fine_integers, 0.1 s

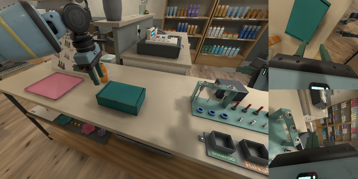R 608 -425 1027, 93 -7 -36, 35 -12 93, 0. L 601 149 989, 4 -13 -99, -100 6 -5, 46. Base. Camera 230 0 1224, 78 0 -62, 0 -100 0
60810,-42513,102738,15982,13514,10176,24,60054,14901,98905,21035,-22479,1869,4587,0,0,0

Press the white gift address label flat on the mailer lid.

60747,-37365,102663,15841,13422,10254,28,61640,15485,98507,20646,-22440,2621,4337,6,3,0
